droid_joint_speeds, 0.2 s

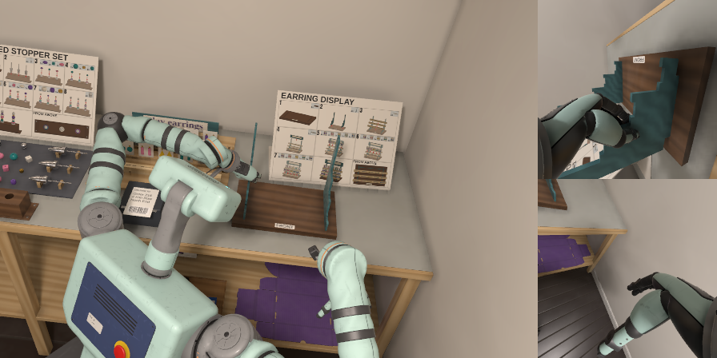R joints 134 121 -60 131 -126 147 -167, 357 -351 195, -23 13 -96, 84 -48 -26, 81, tips 13 -10 103, 18 89 104, 3 90 105. L joints 122 78 -80 120 85 -67 21, 621 150 104, 57 33 -75, -43 90 7, 0, tips 14 -34 104, 18 -49 105, 2 -46 106. Torso joints 60. Base. Camera -275 -558 1089, 62 44 -65, 65 -75 11

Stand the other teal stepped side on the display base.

[0.00, 0.00, 0.00, 0.00, 0.00, 0.00, 0.00, 0.00, 0.000, 0.000, 0.000, 0.000, 0.000, 0.000, 0.000, 0.000, 0.000, -0.08, 0.02, 0.01, -0.09, 0.08, 0.15, -0.13, 1.00, 0.000, 0.000, 0.000, 0.000, 0.000, 0.000, 0.000, 0.000, 0.000, 0.000, 0.000, 0.000, 0.00]
